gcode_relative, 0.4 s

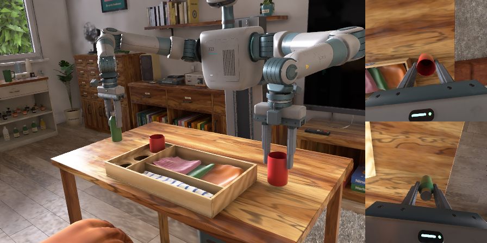R 642 -265 93, 0 0 -100, -1 -100 0, 45. L 642 478 87, 1 0 -100, 0 100 0, 56. Base. Camera 1425 802 460, -73 -63 -28, -64 77 -6

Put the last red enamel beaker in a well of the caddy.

T1 G91 G1 X8.3 Y1.4 Z34.2 A0.0 B0.0 C0.0 S41.2
T2 G91 G1 X-3.1 Y-27.8 Z41.9 A0.0 B0.0 C0.0 S52.5
